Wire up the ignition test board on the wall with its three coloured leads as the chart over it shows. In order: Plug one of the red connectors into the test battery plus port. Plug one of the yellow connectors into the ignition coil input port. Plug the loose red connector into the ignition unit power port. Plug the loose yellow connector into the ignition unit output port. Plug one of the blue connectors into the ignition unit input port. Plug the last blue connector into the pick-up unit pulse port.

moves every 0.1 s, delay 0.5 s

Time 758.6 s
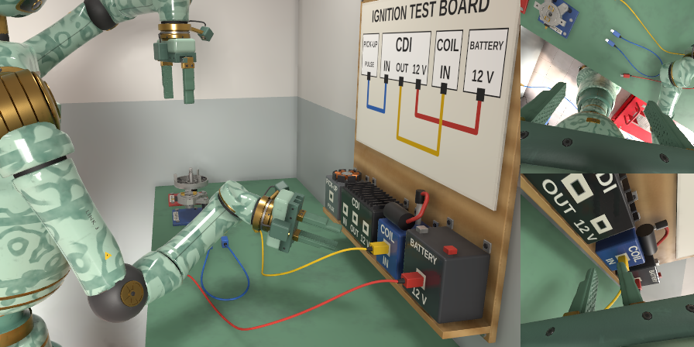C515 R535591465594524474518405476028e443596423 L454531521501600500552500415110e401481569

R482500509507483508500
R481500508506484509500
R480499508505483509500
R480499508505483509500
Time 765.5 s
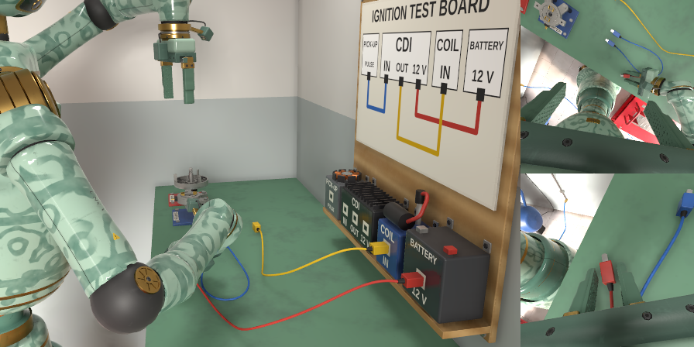C515 R453621491453571553575500566024e457580393 L454531521501600500552500415110e401481569

R503477500501503498500
R506474501503507496500
R508476502506512493500
R509477502507514491500
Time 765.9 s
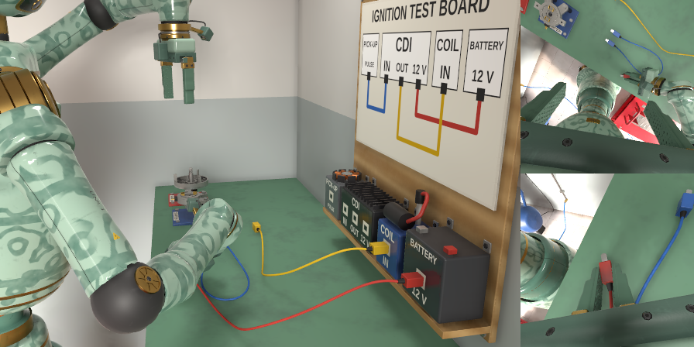C515 R453621491453571553575500566015e457580393 L454531521501600500552500415110e401481569

R510478502507515490500
R513481502506516490500e487502488
R515482502505516489500e486505492
R517483502505516489500e486506495
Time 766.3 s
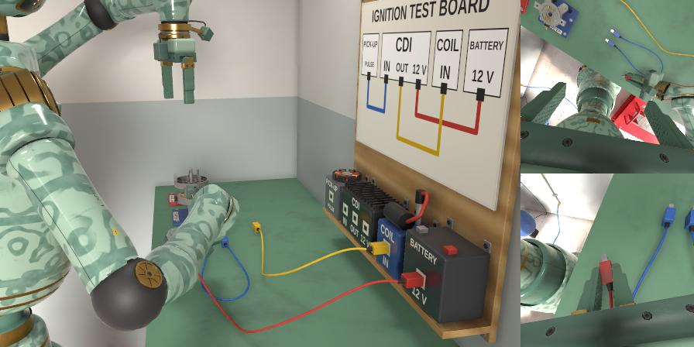C515 R455613492461571558580495560015e458578391 L455531521501600500552500415110e401481569

R519484501504516488500e486508498
R520487500503515488500e486511502
R522489500502515488500
R524491500502516488500
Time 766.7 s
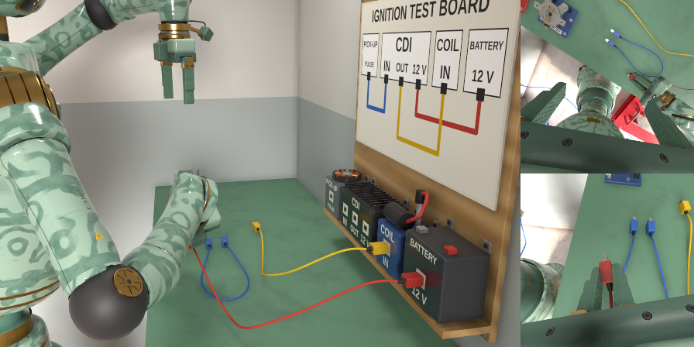C515 R460604492485569571589478540015e454577384 L454531521501600500552500415110e401481569

R524493499501516488500
R525494498500516488500
R525496498500516488500
R525498498499516488500
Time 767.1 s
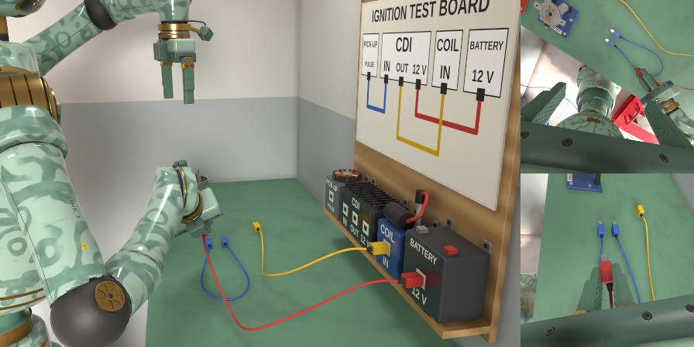C515 R469598493513565575590461518015e448580383 L454531521501600500552500415110e401481569

R524499498498516488500
R524499498497516488500
R524499497496516488500
R524498497496516488500
